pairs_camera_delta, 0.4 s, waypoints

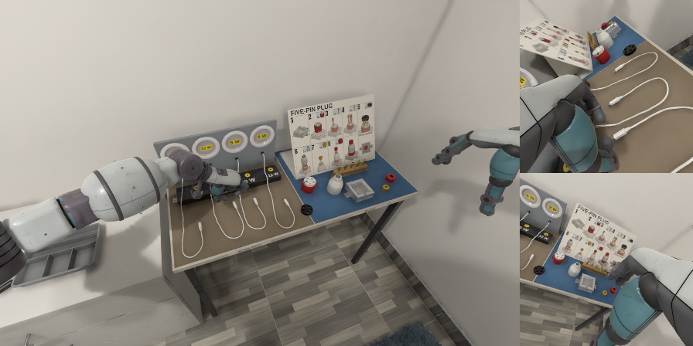R 442 16 495, 0 70 72, -9 -72 69, 119, tips 21 -14 152, 30 130 154, 6 130 155. L -112 92 879, 0 64 77, -91 33 -27, 15, tips 24 -33 134, 26 -84 135, 8 -54 93. Base. Head -5 46. Camera 748, 0 -69 -72

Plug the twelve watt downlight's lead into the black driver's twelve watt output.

R: position x=-1 y=-1 z=-1 rotation rx=+0.1 ry=+0.0 rz=-0.1 | L: position x=+2 y=+38 z=+16 rotation rx=+0.5 ry=+0.7 rz=+0.7 grip=-1 thumb thumb_x=+0 thumb_y=+0 thumb_z=+0 index index_x=+0 index_y=+0 index_z=+0 middle middle_x=+0 middle_y=+0 middle_z=+0 | base forward=+0 left=+0 turn_left=+0.0 | head pan=-0.1 tilt=+0.0
